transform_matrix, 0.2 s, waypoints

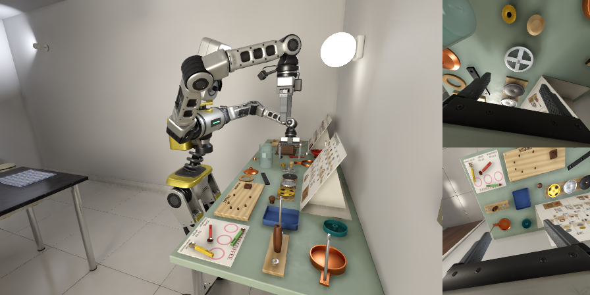R 467 -227 1222, 0 0 -100, 0 100 0, 110. L 431 352 897, 1 -34 -94, 100 4 0, 103. Base. Camera 549 -974 1314, -38 89 -26, 92 38 -5
right matrix: -1.000 0.000 0.001 0.467 0.000 1.000 0.000 -0.227 -0.001 0.000 -1.000 1.222; gripper: 0.110
left matrix: -0.041 0.999 0.011 0.431 0.940 0.043 -0.339 0.352 -0.339 -0.003 -0.941 0.897; gripper: 0.103
base: 0.000 0.000 0.000

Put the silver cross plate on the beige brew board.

right matrix: -1.000 0.000 0.000 0.467 0.000 1.000 0.000 -0.228 0.000 0.000 -1.000 1.221
left matrix: -0.054 0.998 0.018 0.431 0.938 0.057 -0.342 0.354 -0.342 -0.002 -0.940 0.880
